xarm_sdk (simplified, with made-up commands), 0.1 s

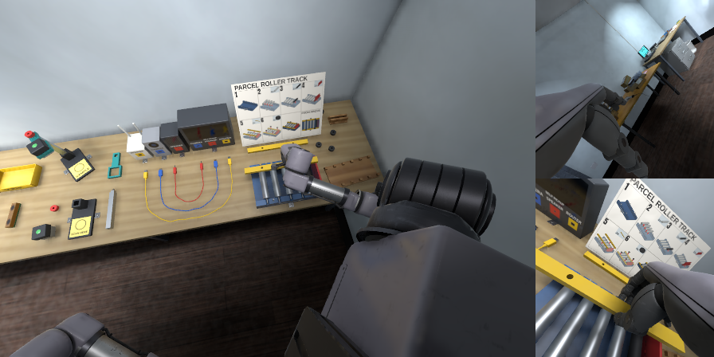R 317 -423 141, -5 5 -100, 60 -80 -7, 18, tips 14 27 124, 22 60 125, 5 60 125, -12 42 56, -28 40 51. L 436 495 297, -26 37 -89, 11 -91 -41, 96, tips 15 12 123, 26 -105 124, 5 -106 125, -16 -106 122, -40 -102 103. Base. Head -60 68. Camera 188 -49 924, 19 -32 -93, -87 -50 0
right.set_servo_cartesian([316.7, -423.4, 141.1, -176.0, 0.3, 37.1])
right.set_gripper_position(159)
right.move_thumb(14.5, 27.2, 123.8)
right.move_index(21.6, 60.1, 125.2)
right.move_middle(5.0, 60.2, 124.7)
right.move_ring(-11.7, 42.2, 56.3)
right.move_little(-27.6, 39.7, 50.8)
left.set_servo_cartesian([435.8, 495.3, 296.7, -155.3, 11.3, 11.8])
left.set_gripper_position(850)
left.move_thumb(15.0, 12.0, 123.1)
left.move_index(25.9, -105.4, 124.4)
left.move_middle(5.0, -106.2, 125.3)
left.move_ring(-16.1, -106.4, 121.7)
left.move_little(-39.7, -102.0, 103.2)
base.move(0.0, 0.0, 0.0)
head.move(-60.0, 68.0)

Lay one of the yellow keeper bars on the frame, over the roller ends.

right.set_servo_cartesian([271.6, -389.4, 140.1, -176.0, 0.3, 38.6])
right.set_gripper_position(29)
right.move_thumb(19.1, 61.0, 109.0)
right.move_index(20.6, 41.9, 117.8)
right.move_middle(5.0, 43.9, 116.6)
right.move_ring(-11.7, 42.8, 55.6)
right.move_little(-27.3, 39.5, 50.9)
left.move_thumb(15.0, 11.9, 123.1)
base.move(0.0, -0.4, 0.0)
